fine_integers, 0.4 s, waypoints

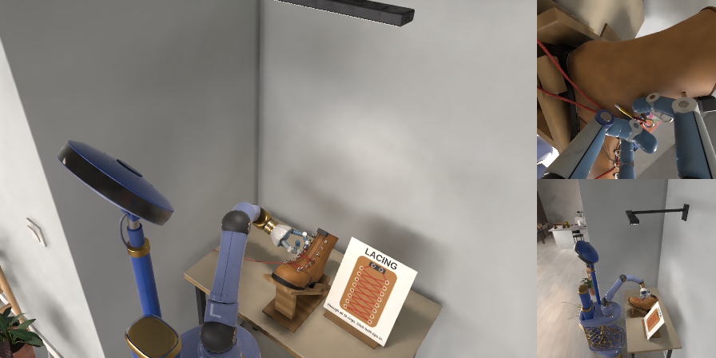R 533 3 982, 5 -95 -32, 0 -32 95, 26, tips 0 27 98, 15 9 132, -15 9 132. Base. Camera -517 -618 2174, 65 50 -57, 62 -79 2
53278,331,98161,18926,369,442,2555,0,2704,9768,1529,862,13210,-1519,916,13218,0,0,0

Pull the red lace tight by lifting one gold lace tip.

53317,493,98399,19041,478,471,2619,0,2709,9690,1529,858,13225,-1516,918,13226,0,6,4
